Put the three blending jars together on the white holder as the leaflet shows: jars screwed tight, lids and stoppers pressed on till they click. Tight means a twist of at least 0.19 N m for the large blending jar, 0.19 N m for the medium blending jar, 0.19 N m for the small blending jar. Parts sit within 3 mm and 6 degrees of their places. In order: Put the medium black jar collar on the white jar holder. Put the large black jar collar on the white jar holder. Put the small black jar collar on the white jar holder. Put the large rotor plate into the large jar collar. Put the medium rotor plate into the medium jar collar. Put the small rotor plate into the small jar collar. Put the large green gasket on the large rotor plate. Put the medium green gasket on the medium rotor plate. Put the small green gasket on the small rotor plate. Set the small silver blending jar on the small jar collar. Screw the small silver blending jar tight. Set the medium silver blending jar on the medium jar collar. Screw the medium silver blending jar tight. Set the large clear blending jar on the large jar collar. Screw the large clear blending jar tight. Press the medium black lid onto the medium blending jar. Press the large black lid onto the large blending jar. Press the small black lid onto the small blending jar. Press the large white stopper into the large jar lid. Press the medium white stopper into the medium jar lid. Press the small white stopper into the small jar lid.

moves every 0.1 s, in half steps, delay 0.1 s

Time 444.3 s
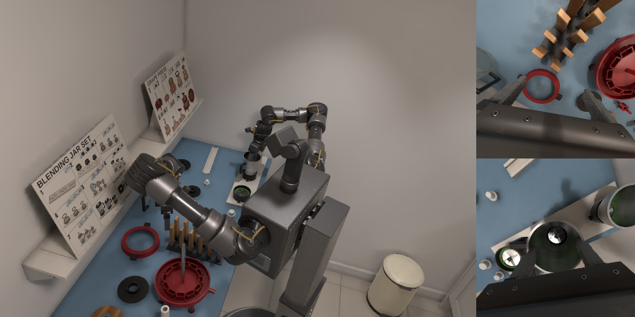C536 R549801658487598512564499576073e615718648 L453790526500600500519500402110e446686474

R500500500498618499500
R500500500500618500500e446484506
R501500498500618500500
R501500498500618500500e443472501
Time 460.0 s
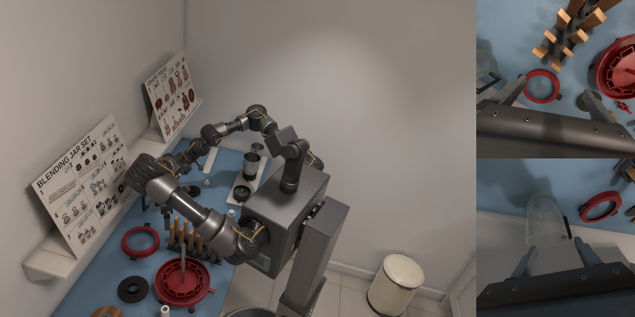C536 R438791592434569470541500409071e541724632 L453790526500600500519500402110e446686474

R421512505496482513500
R448518507497488510500
R473516506
hold
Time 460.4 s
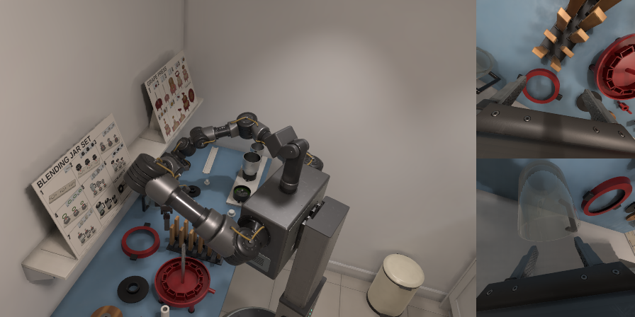C536 R427794592434565462550500413071e533731626 L453790526500600500519500402110e446686474

hold
hold
hold
R499504502500498500500
R501510503498496499500
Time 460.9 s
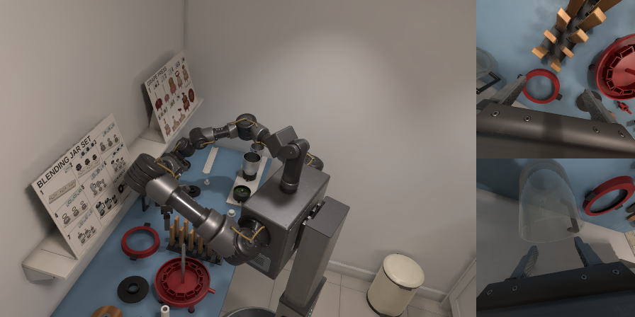C536 R426794592434564462550500414071e533731626 L453790526500600500519500402110e446686474

R502518501
R502522501
R501522498
R500518500
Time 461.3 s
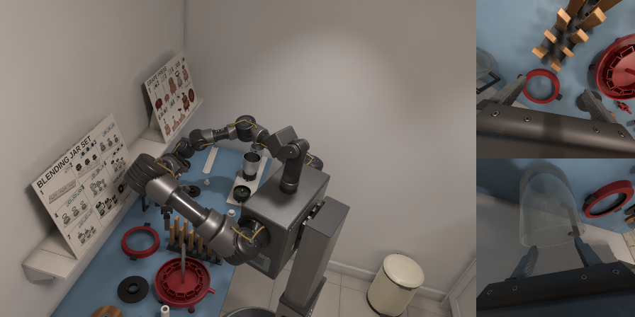C536 R427798592434564460551499414071e533734626 L453790526500600500519500402110e446686474

R500514500
R500512500500500500524
R500506500500502500500
R500502500500504500500
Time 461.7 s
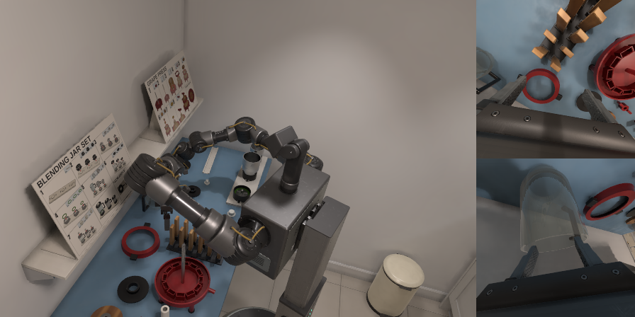C536 R426801592434564460551500414077e532736626 L453790526500600500519500402110e446686474

hold
hold
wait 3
R500496500
R503482499
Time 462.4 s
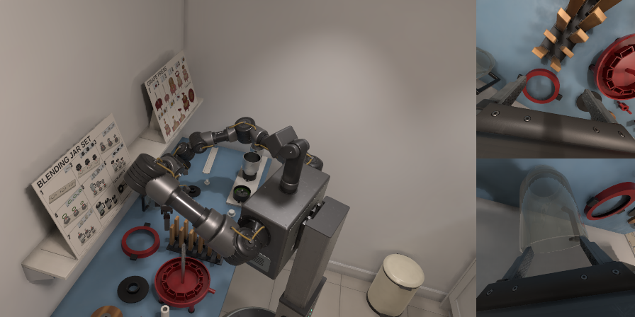C536 R426801592434564461550500413091e533736626 L453790526500600500519500402110e446686474

R511464499
R538446493e535456530
R571444488e558448543
R603444484
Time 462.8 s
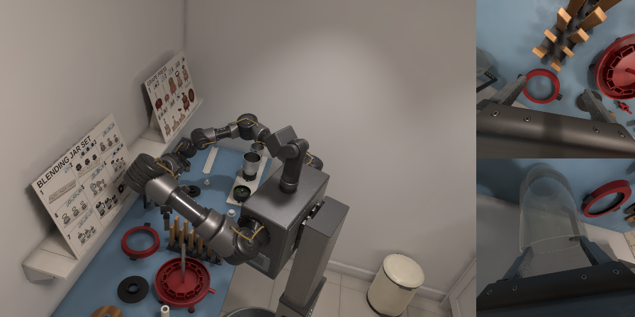C536 R432793591434564462550500413091e538729631 L453790526500600500519500402110e446686474

R625450482
R637448484500498500500
R643452486
R642454488e618468545
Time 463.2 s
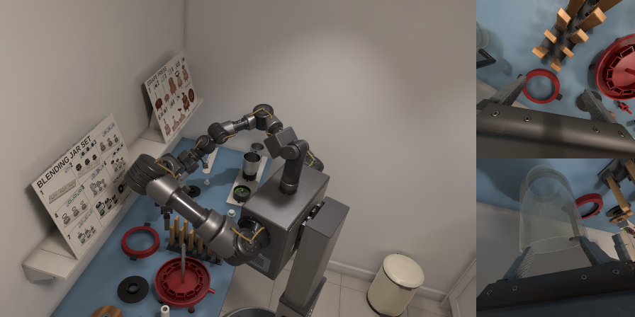C536 R457783589434564462550500413091e558722642 L453790526500600500519500402110e446686473

R643458490e622470538
R644456495e627470529
R644460501498496499500e639482524
R643456505e643486513
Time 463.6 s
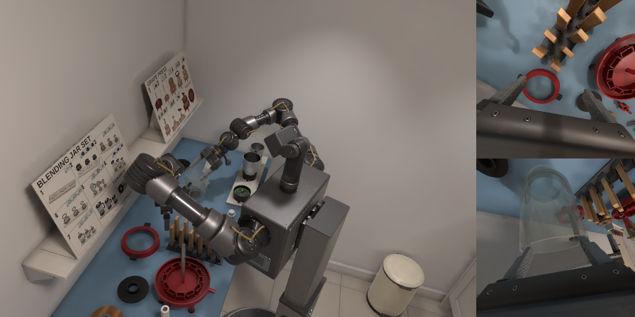C536 R484776589434564462550500414091e581717648 L453790526500600500519500402110e446686474

R643454511
R643454517500498500500
R639456524
R635458536500496500500
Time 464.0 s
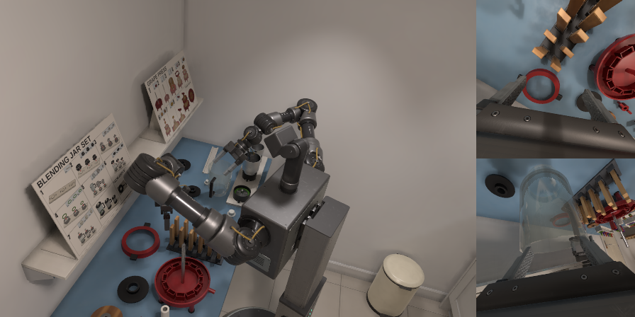C536 R511767593434564461551500414091e612717649 L453790526500600500519500402110e446686474

R628464546
R613476560
R588496567
R557526572500498500500
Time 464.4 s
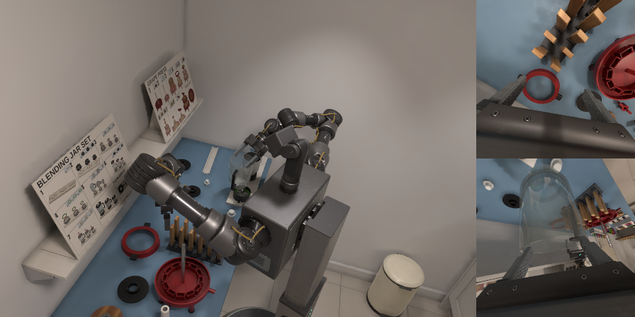C536 R532762604435565460553500415091e639727641 L453790526500600500519500402110e446686474

R530554564
R512576550498498499500
R503578530
R500572515
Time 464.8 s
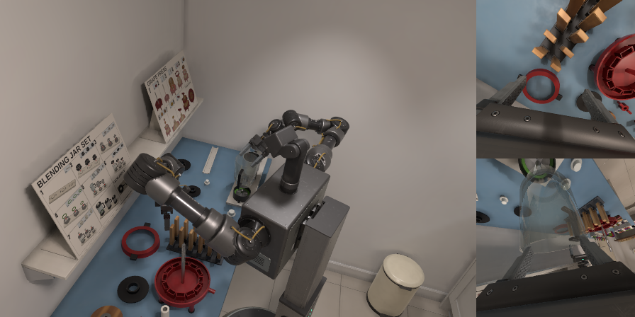C536 R536775614436564458554500416091e644732638 L453790526500600500519500402110e446686474

R500556506
R501534503
hold
hold
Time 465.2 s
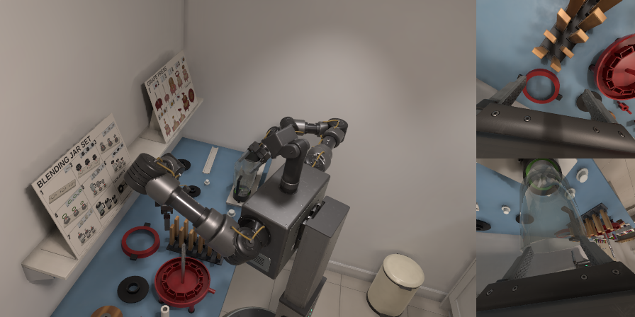C536 R536783614435564459554500416091e644733639 L453790526500600500519500402110e446686474

hold
R501502498
R501506498
R501514498
R500516500
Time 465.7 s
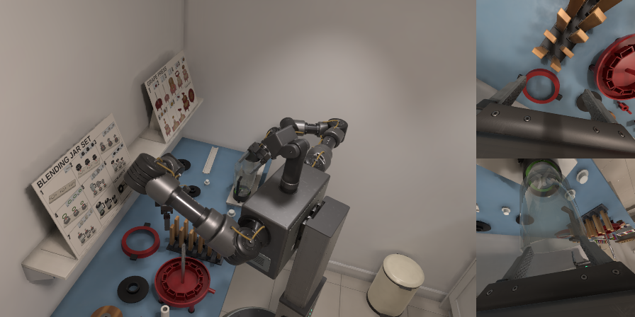C536 R536784614436564459554500416091e644733639 L453790526500600500519500402110e446686474

R500518500
R500516500
R501514498
R501510498
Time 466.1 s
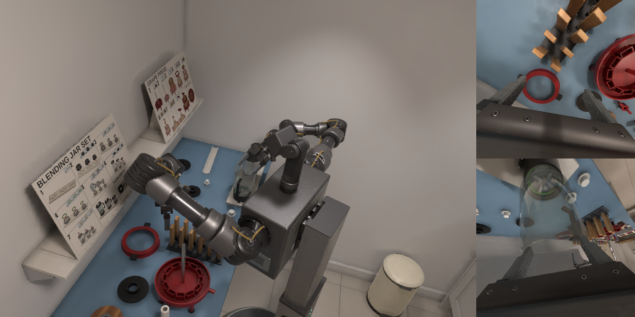C536 R536788614436564459554500416091e643733639 L453790526500600500519500402110e446686474

hold
hold
hold
R500502500500500500490
R500502500500500500490
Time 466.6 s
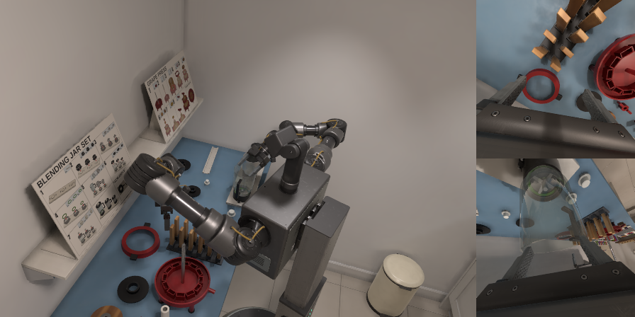C536 R536788614435564459554500416091e643733639 L453790526500600500519500402110e446686474

R500502500500500500490
hold
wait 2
R500496500
R500482500
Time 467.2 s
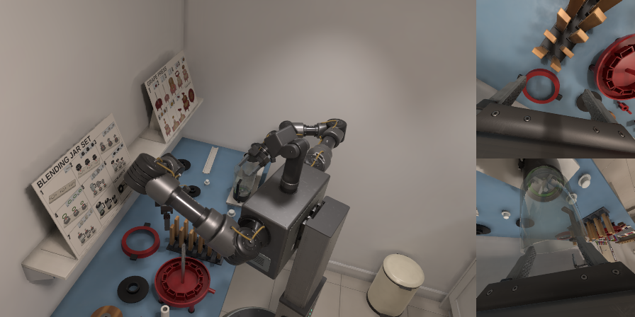C536 R536788614435564459554500416081e643734639 L453790526500600500519500402110e446686474

R500466500500498500500
R501462498503488499500
R504470495506470495500
R507482492509444490500e433460534
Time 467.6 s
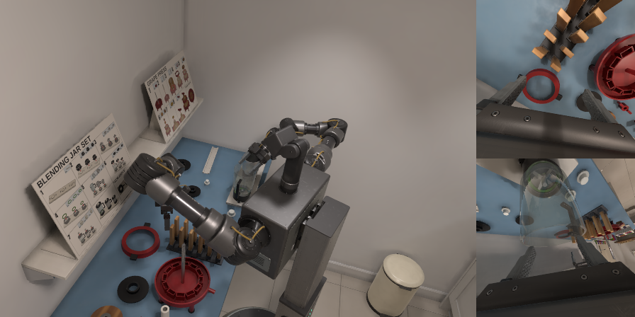C536 R536783614438565457558501418081e641732640 L453790526500600500519500402110e446686474

R509490490513420485489e395438549
R511494493519402485500e359422550
R512498495523394486500e339414540
R514498496526390491500e332408523
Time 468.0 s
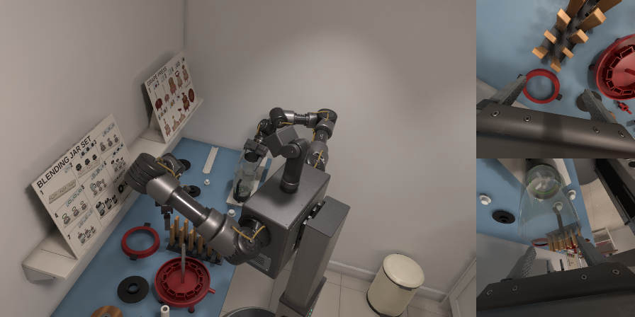C536 R538781613471574439591501458071e618719648 L453790526500600500519500402110e446686474

R515496500526388496500e333406505
R514496502527386500500e342412489
R513500506528388504500e358408471
R510500509526388510500e381408457
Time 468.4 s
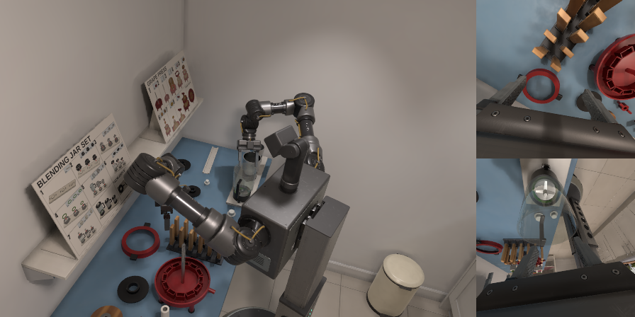C536 R541780613514584448596501529070e589703646 L453790526500600500519500402110e446686474

R507498513523388513500e405416454
R505498512519388519500e431436458
R500498513516390522500
R496500511511388524500
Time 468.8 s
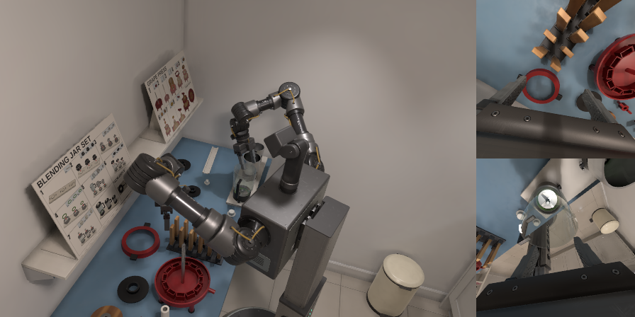C536 R541780615532592480552501586070e575689638 L453790526500600500519500402110e446686474

R493498510507390525500
R491498508500390527500
R492498506496390526500e537486501
R491498501492390527500e550496507
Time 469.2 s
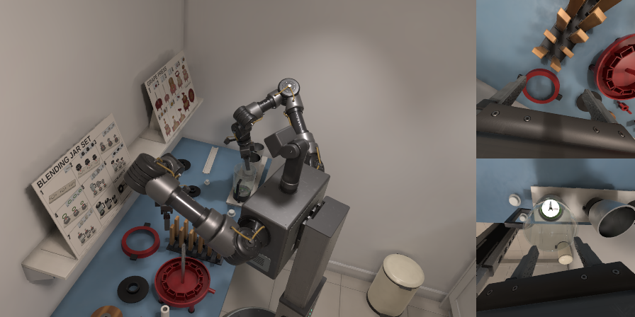C536 R540780617521598503481501598070e578686636 L453790526500600500519500402110e446686474

R490498499488390524500e556510515
R490498497483390522500e564530524
R493498496480392517500e562534523
R494500494477392514500e552532520
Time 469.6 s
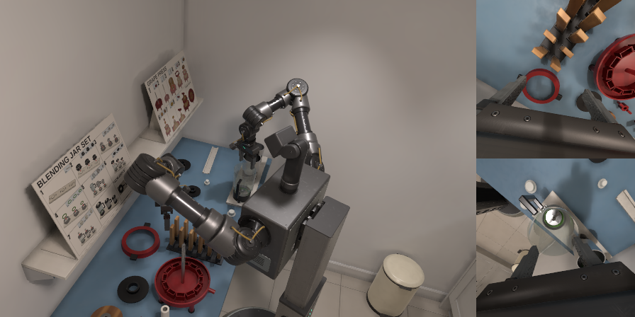C536 R538780617503600503421501561070e589689640 L453790526500600500519500402110e446686474

R495500494476394509500e536526513
R498502493477406506500
R500504494480420502500
R500504494485440500500
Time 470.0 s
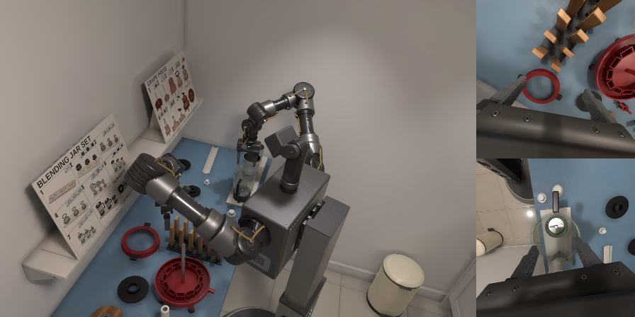C536 R538780616500599489400500499070e594693642 L453790526500600500519500402110e446686474

R499506496490458499500
R501504498494476498500
hold
hold
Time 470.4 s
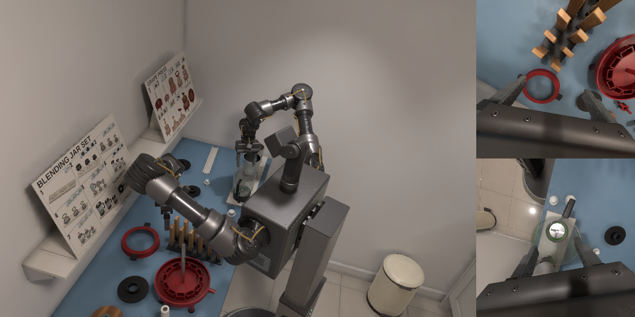C536 R538781615505598483404500474070e592694643 L453790526500600500519500402110e446686474

R500500500
hold
R497506501502500501500
R497514503502498501500
R496524505502496501500
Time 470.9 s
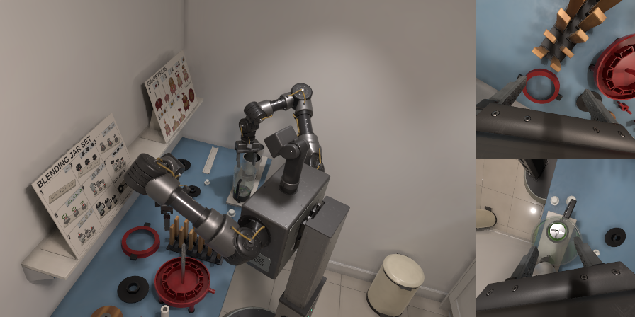C536 R537781615505599484404500473070e591695643 L453790526500600500519500402110e446686474

R497532503
R497534501e488512505
R501534498
R500528500
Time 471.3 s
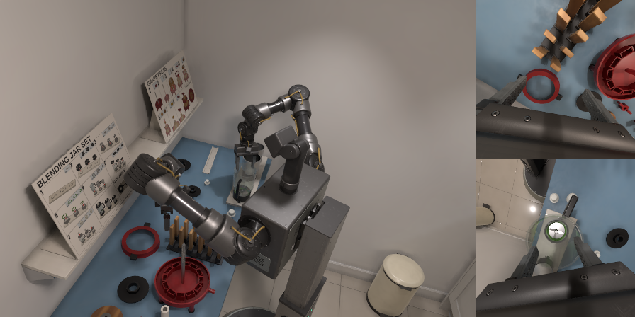C536 R537787616505599484404500472070e589697644 L453790526500600500519500402110e446686474

R501522498
R500514500499502502540e502520507
R500506500500504500500
R502502501500504500500
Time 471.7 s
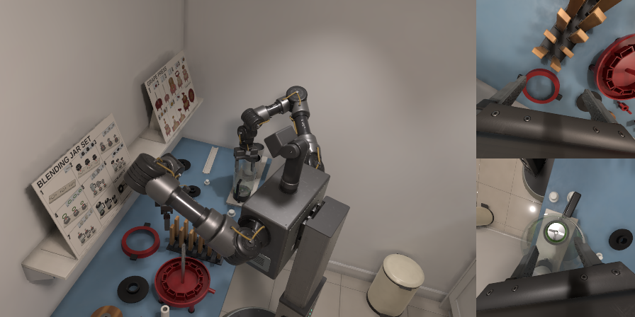C536 R537791616505599484404500472070e589700645 L453790526500600500519500402110e446686474

hold
hold
hold
hold
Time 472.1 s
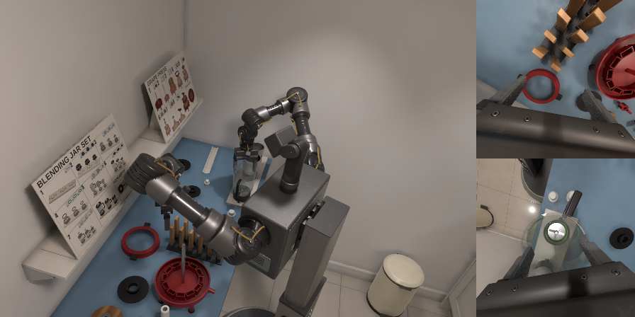C536 R537791616504599484404500474089e589700645 L453790526500600500519500402110e446686474

hold
R498498499500514500500
R498498499500536500500
R498498499500566500500
R498500499499594502500
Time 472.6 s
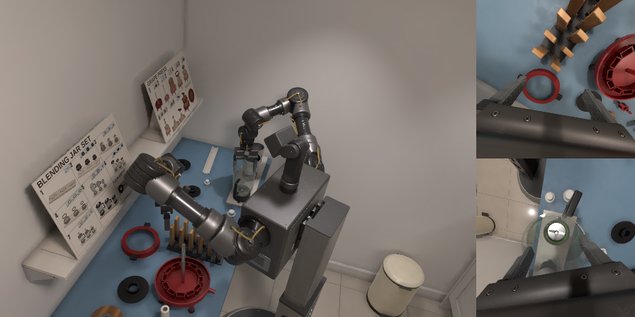C536 R537791616501599484400501495089e591702646 L453790526500600500519500402110e446686474

R498500499499612502500e544514505
R498500499499618502500
R496500499499620502500
R496500501499620502500e521504500
